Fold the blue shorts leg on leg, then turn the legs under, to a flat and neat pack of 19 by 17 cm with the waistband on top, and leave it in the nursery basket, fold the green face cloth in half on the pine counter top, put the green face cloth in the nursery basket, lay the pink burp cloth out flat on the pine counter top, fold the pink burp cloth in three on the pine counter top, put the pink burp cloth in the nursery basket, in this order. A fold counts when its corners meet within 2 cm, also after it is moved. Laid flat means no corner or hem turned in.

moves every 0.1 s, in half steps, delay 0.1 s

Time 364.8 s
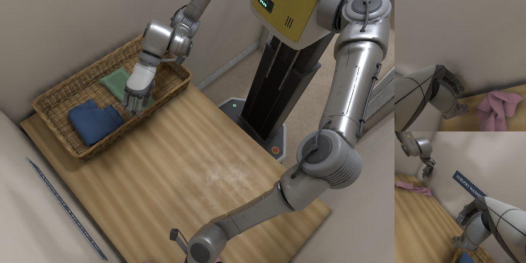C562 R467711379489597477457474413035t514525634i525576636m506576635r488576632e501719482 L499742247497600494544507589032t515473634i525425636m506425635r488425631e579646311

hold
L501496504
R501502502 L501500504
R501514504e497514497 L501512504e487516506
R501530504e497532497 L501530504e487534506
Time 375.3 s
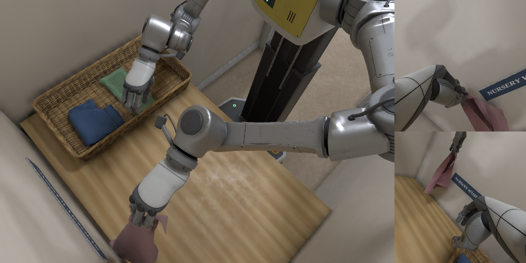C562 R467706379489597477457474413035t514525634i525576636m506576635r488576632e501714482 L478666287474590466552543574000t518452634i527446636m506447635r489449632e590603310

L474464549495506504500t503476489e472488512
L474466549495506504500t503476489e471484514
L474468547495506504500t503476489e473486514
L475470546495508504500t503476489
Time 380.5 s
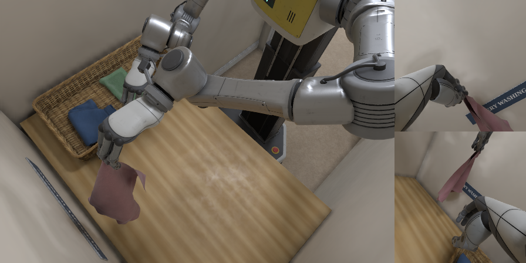C562 R467706379489597477457474413035t514525634i525576636m506576635r488576632e501714481 L462650312464584461558553562000t519447632i529442637m506451633r489449632e576596317

Lt502482491
Lt502482491
Lt502482491
Lt502482491
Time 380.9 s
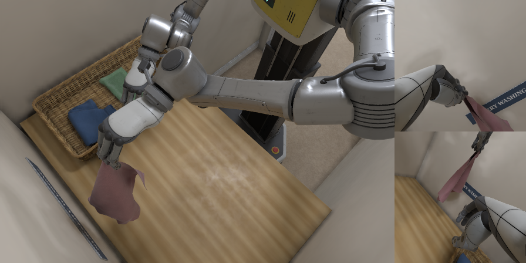C562 R467706379489597477457474413035t514525634i525576636m506576635r488576632e501714481 L462650312464585461558553562000t519447632i529442637m506451633r489449632e576596317

Lt502482491
Lt502482491
Lt502482491
Lt502482491
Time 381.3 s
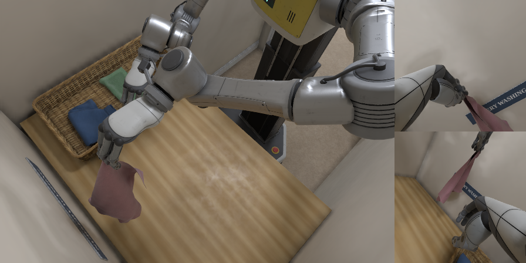C562 R467706379489597477457474413035t514525634i525576636m506576635r488576632e501714481 L462650312464585461558553562000t519447632i529443637m506451633r489449632e576596317

Lt502482491
Lt502482491
Lt502482491
Lt502482491
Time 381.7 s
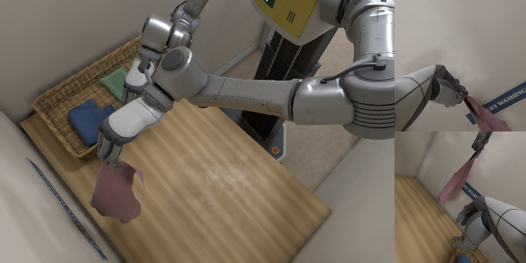C562 R467706379489597477457474413035t514525634i525576636m506576635r488576632e501714481 L462650312464585461558553562000t519447632i529443637m506451633r489449632e576596317

Lt502482491
Lt502481491
Lt502481491
Lt502482491
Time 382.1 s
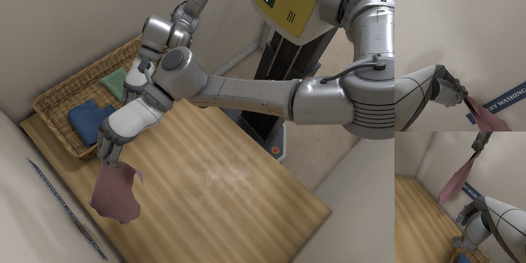C562 R467706379489597477457474413035t514525634i525576636m506576635r488576632e501714481 L462650312464585461558553562000t519447632i529442637m506451633r489449632e576596317

Lt502482491
Lt502482491
Lt502482491
Lt502482491
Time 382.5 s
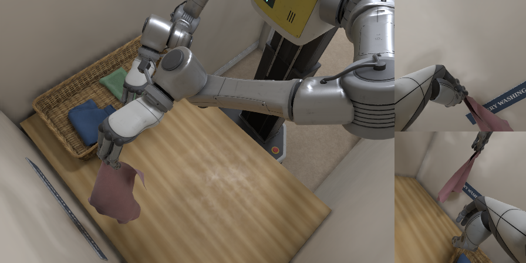C562 R467706379489597477457474413035t514525634i525576636m506576635r488576632e501714481 L462650312464585461558553562000t519447632i529442637m506451633r489449632e576596317

Lt502482491
Lt502482491
Lt502482491
Lt502482491
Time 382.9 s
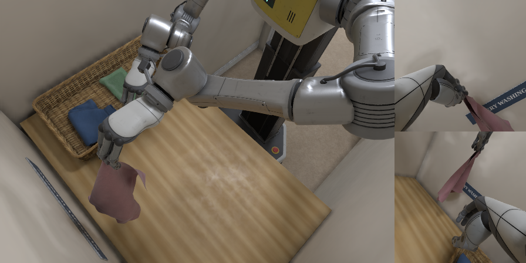C562 R467706379489597477457474413035t514525634i525576636m506576635r488576632e501714481 L462650312464585461558553562000t519447632i529443637m506451633r489449632e576596317

Lt502482491
Lt502482491
L503500503502500499500t502482491
L504502507505502496500t502482491
L507504509509504493500t502482491
L508506508512504490500t502482491
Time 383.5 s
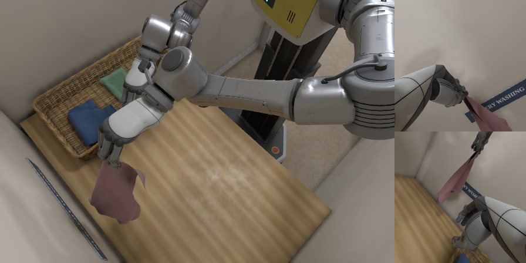C562 R467706379489597477457474413035t514525634i525576636m506576635r488576632e501714481 L463651313465586463559551562000t519447632i529443637m506451633r489449632e576596317

L512508507514504490500t502482491
L513508509514504490500t502482491
L513510511516506489500t502482491
L512510513518506489500t502482491e505488503
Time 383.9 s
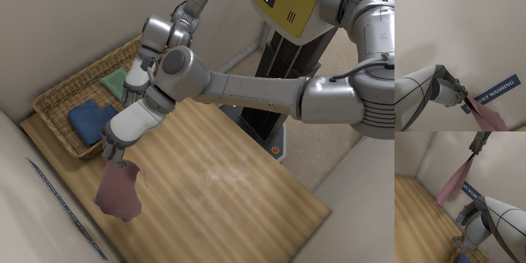C562 R467706379489597477457474413035t514525634i525576636m506576635r488576632e501714482 L465654314470592473565540565000t519447632i529443637m506451633r489449632e579594316

L511510511517506487500t502482491
L511510511517506487500t502482491
L514512513517508487500t502482491
L514514513519508486500t502482491
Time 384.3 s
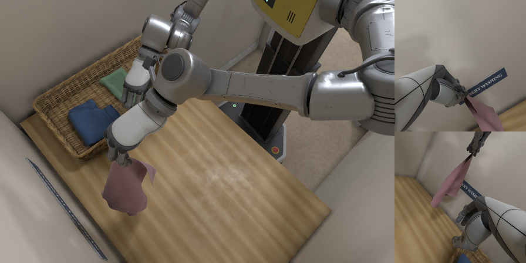C562 R467706379489597477457474413035t514525634i525576636m506576635r488576632e501714481 L467657317478597487571525566000t519447632i529443637m506451633r489449632e581592316

L514514513519506486500t502482491
L514514513519506486500t502482491
L514514513519506486500t502482491
L511512511519508486500t502482491
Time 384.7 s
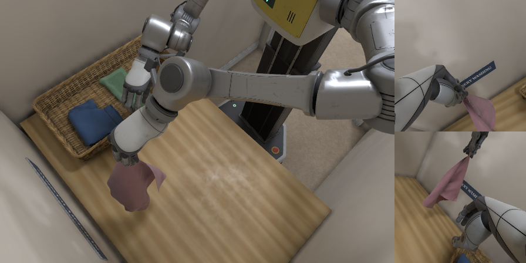C562 R467706379489597477457474413035t514525634i525576636m506576635r488576632e501714481 L471661320487599502576509565000t519447632i529443637m506451633r489449632e582591316

L511512511519508486500t502482491e491492507
L514514513517506487500t502482491
L513512511515506487500t502482491
L511512511515506487500t502482491
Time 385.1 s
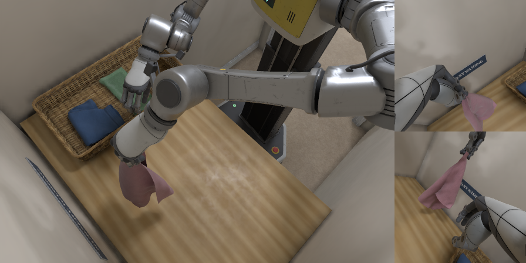C562 R467706379489597477457474413035t514525634i525576636m506576635r488576632e501714481 L473664322497599516579493561000t519446632i529443637m506451633r489449632e582589317

L509512510516504489500t502482491
L509512510514504490500t502482491
L509510510512504490500t502482491
L508506508510504491500t502482491
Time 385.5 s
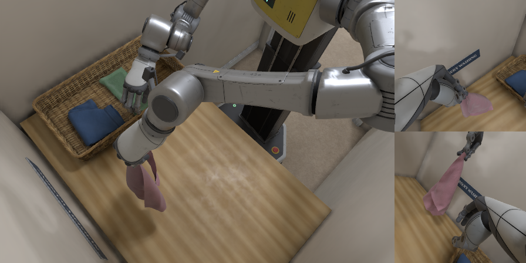C562 R467706379489597477457474413035t514525634i525576636m506576635r488576632e501714481 L475667325505596527580480557000t519446632i529443637m506451633r489449632e581590317

L508504506509504493500t502482491
Lt501482491
Lt501482491
Lt501482491
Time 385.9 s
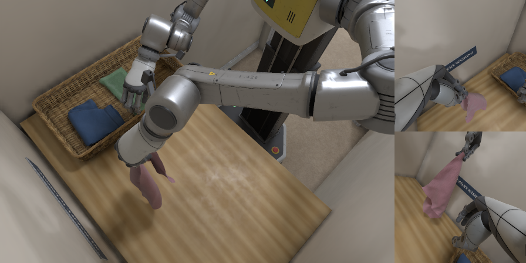C562 R467706379489597477457474413035t514525634i525576636m506576635r488576632e501714481 L476668325510595531580474554000t519446632i529443637m506451633r489449632e580591317

Lt501482491
Lt501482491
Lt501482491
Lt501482491
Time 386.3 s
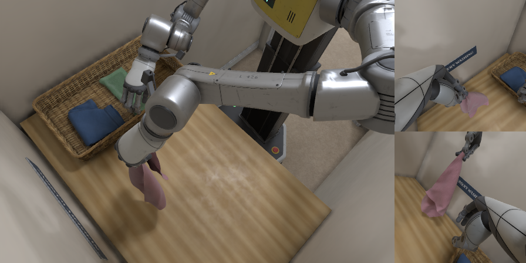C562 R467706379489597477457474413035t514525634i525576636m506576635r488576632e501714481 L476668325510595531580474554000t519446632i529443637m506451633r489449632e580591317

Lt501482491
Lt501482491
Lt501482491
Lt501482491
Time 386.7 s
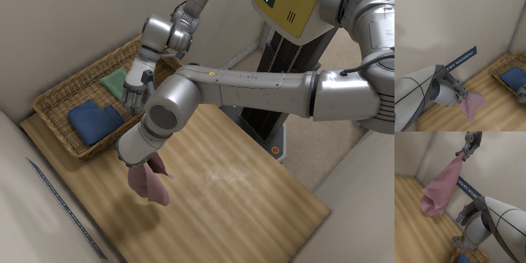C562 R467706379489597477457474413035t514525634i525576636m506576635r488576632e501714482 L476668325510595531580474554000t519446632i529443637m506451633r489449632e580591317

Lt501482491
Lt501482491
Lt501482491
Lt501482491
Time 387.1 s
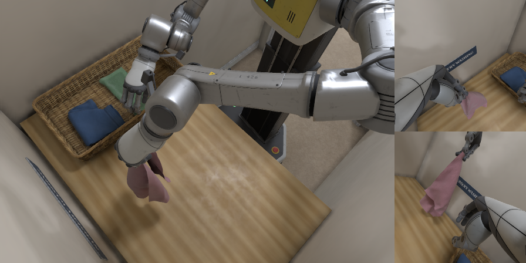C562 R467706379489597477457474413035t514525634i525576636m506576635r488576632e501714481 L476668325510595531580474554000t519446632i529443637m506451633r489449632e580591317

Lt501482491
Lt501482491
Lt501482491
Lt501482491
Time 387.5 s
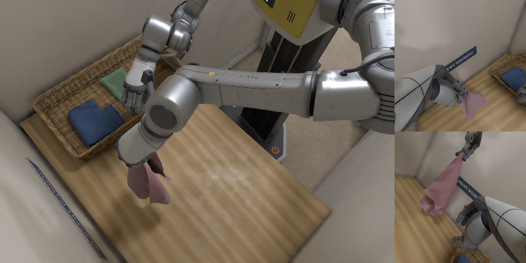C562 R467706379489597477457474413035t514525634i525576636m506576635r488576632e501714481 L476668325510595531580474554000t519446632i529443637m506451633r489449632e580591317

Lt501482491
Lt501482491
Lt501482491
Lt501482491
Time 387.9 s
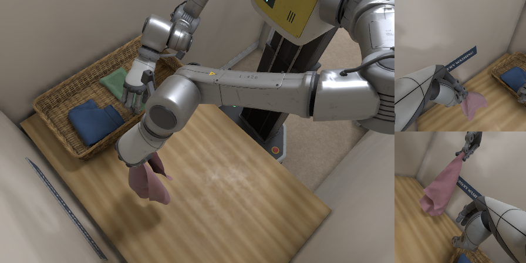C562 R467706379489597477457474413035t514525634i525576636m506576635r488576632e501714481 L476668325510595531580474554000t519446632i529443637m506451633r489449632e580591317

Lt501482491
Lt501482491
Lt501482491
Lt501482491
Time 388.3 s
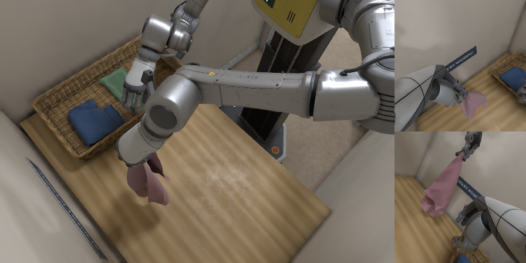C562 R467706379489597477457474413035t514525634i525576636m506576635r488576632e501714481 L476668325510595531580474554000t519446632i529443637m506451633r489449632e580591317

Lt501482491
Lt501482491
Lt501482491
Lt501482491
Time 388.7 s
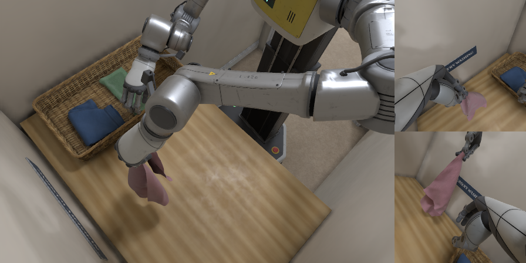C562 R467706379489597477457474413035t514525634i525576636m506576635r488576632e501714481 L476668325510595531580474554000t519446632i529443637m506451633r489449632e580591317

Lt501482491
Lt501482491
Lt501482491
Lt501482491
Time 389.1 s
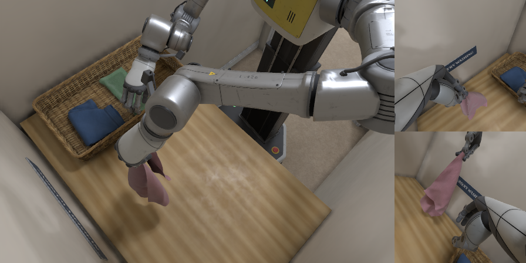C562 R467706379489597477457474413035t514525634i525576636m506576635r488576632e501714481 L476668325510595531580474554000t519446632i529443637m506451633r489449632e580591317

Lt501482491
Lt501482491
Lt501482491
Ri500501500m500501500r500501500 Lt501482491
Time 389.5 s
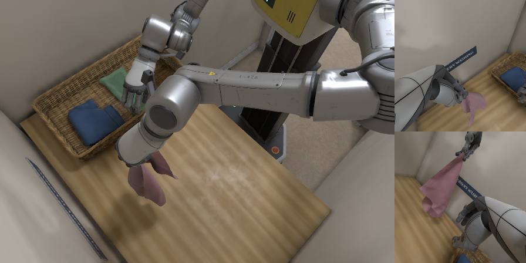C562 R467706379489597477457474413035t514525634i525576636m506576635r488576632e501714481 L476668325510595531580474554000t519446632i529442637m506451633r489449632e580591317

R501498504498502499500t499496500i500504500m500504500r500505500 L499498504500496500500t501482491
R499498504495506497500t499494500i500507500m500507500r500507500 L498498507500490500500t501482491
R499500504493510496500e507504502 L498498507500486500500t501482491
R499500504492510494500m500503500 L496498507498486501500t501482491
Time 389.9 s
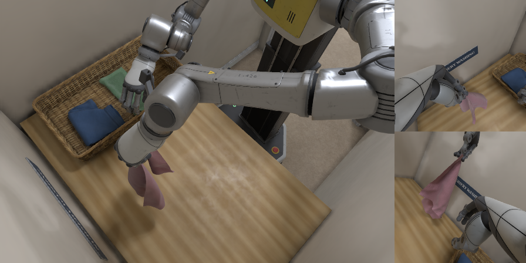C562 R467706379489596475455473415045t514521634i525581636m506582635r488582632e502715482 L476668326508595532578474558000t519446632i529442637m506451633r489449632e579591317

R499502504492510494500e500500508 L496496509498484501500t501482491
R499500502492512492500e499500511 L494496510500482500500t501482491
R497500505490514493500 L494498510500482500500t501482491
R497502505490514493500 L494498510500480500500t501482491e480492512
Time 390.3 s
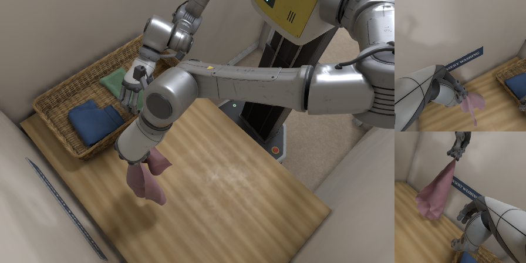C562 R466706379492595470446471421048t513519634i525583636m506583635r488583632e503716484 L474668327504595532570474567000t519446632i529442637m506451633r489449632e578590318

R499502504490514493500e510506506 L494496510500478500500t501482491
R499500504490514493500e495500514 L494496510500478500500t501482491
R497500505487516491500e501504510 L493498510498478501500t501482491
R497502505487516491500 L491498511498476501500t501482491
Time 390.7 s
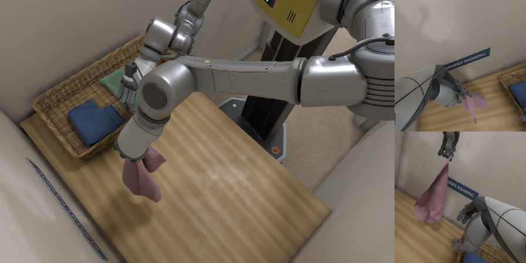C562 R466707379494593463436468430048t513519634i525583636m506583635r488583632e506717486 L473667328499595533559474577000t519446632i529442637m506452632r489449632e575588320

R497504505487518491500e519508501 L493498512500476500500t501482491
R499502502487518489500e507502509 L493498512500476500500t501482491
R499502502487518489500 L494498510500474500500t501482491
R497502505487518491500e511506503 L493496510500474500500t501482491
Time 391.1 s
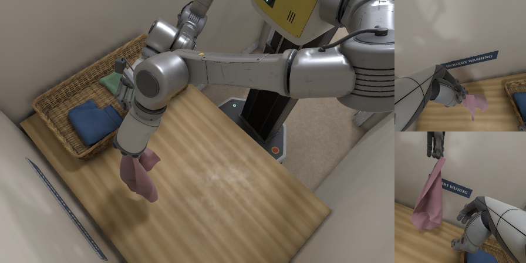C562 R465707379496589455426467442048t513519634i525583636m506583635r488583632e509719487 L470668330493595532544474586000t519446632i529442637m506452632r489449632e572586323

R499502504487518491500e503502510 L491496513498474501500t501482491
R497502505487518489500e497500513 L491496513498474501500t501482491
R497502505487518489500e499500511 L491498513500472500500t501482491
R499502504487518489500e509504504 L491498513500472500500t501482491
